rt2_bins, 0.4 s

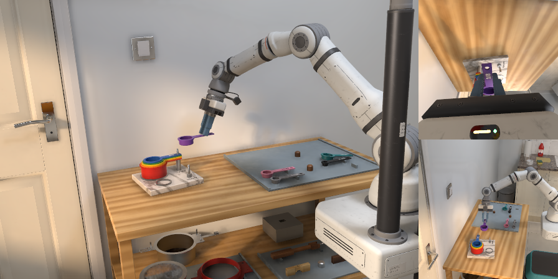R 626 363 163, -4 41 -91, -99 -10 0, 19. Base. Camera -833 854 571, 91 -32 -27, -34 -94 -6

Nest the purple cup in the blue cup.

0 144 196 120 127 128 132 230 128 128 128
